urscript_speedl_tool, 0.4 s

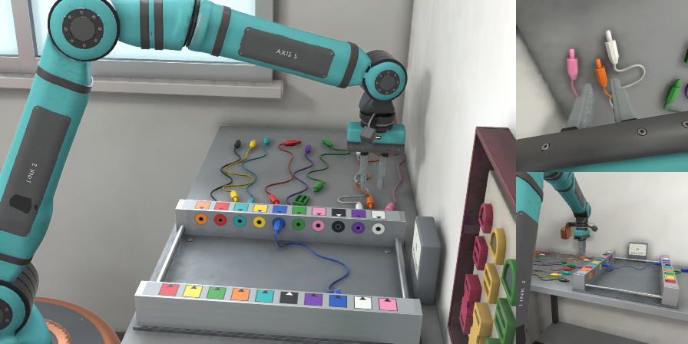R 235 599 1278, 0 100 0, -99 0 12, 23. Camera 651, 0 41 91, 100 0 0

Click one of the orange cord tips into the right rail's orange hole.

speedl(in_tool([0.001, 0.000, 0.055, 0.00, 0.01, 0.02]), a=5)
rq_move(201)
